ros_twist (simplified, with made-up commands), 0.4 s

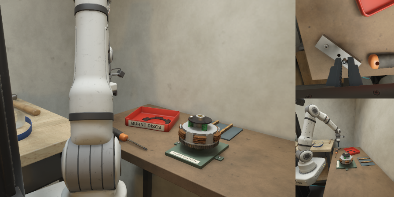R 308 394 69, -1 1 -100, 18 -98 -1, 10. Camera -158 -445 384, 61 75 -26, 78 -63 2

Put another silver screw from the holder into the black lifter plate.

twist: {linear: {x: 0.088, y: -0.180, z: 0.074}, angular: {x: 0.00, y: 0.00, z: 0.00}}
gripper: {position: 0.000}
